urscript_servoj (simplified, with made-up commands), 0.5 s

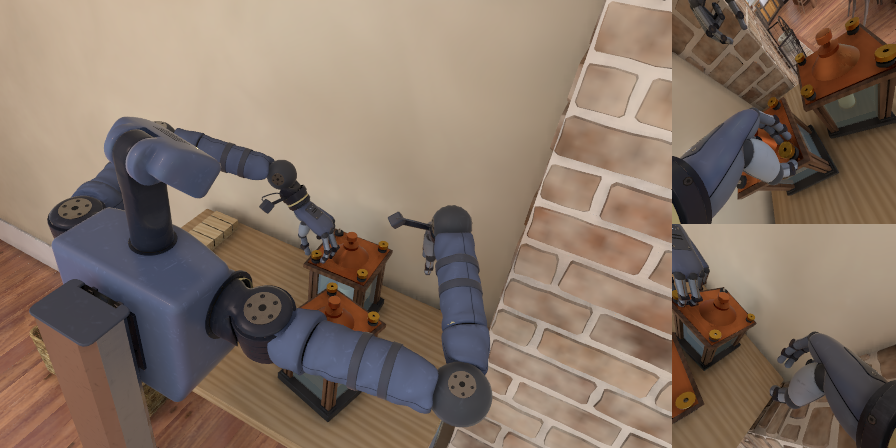R joints 104 86 -84 115 92 -68 11, 476 -365 1203, 5 2 -100, 94 34 6, 37, tips 15 21 125, 23 72 125, 6 73 125, -10 40 66, -21 39 59. L joints 95 21 -99 95 106 -44 -19, 484 -75 1074, 0 -5 -100, -7 100 -5, 33, tips 15 -23 124, 24 -71 125, 6 -71 125, -10 -39 64, -22 -40 57. Torso joints 782. Base. Camera -450 -606 1994, 71 36 -61, 51 -86 7
right: servoj([1.8150, 1.5038, -1.4637, 2.0149, 1.6089, -1.1895, 0.1984])
right: rq_move(158)
right: set_thumb([0.015, 0.021, 0.125])
right: set_index([0.023, 0.072, 0.125])
right: set_middle([0.006, 0.073, 0.125])
right: set_ring([-0.010, 0.040, 0.066])
right: set_little([-0.021, 0.039, 0.059])
left: servoj([1.6561, 0.3727, -1.7354, 1.6615, 1.8463, -0.7628, -0.3250])
left: rq_move(167)
left: set_thumb([0.015, -0.023, 0.124])
left: set_index([0.024, -0.071, 0.125])
left: set_middle([0.006, -0.071, 0.125])
left: set_ring([-0.010, -0.039, 0.064])
left: set_little([-0.022, -0.040, 0.057])
set_torso([0.782])
set_base([0.000, 0.000, 0.0000])

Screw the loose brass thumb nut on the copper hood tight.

right: servoj([1.8150, 1.5026, -1.4627, 2.0129, 1.6093, -1.1899, 0.1974])
right: set_thumb([0.015, 0.020, 0.125])
right: set_index([0.023, 0.073, 0.125])
left: servoj([1.6906, 0.3675, -1.7622, 1.8895, 1.1218, -0.8650, 0.8482])
left: set_thumb([0.016, -0.023, 0.124])
left: set_ring([-0.010, -0.040, 0.066])
left: set_little([-0.021, -0.039, 0.060])
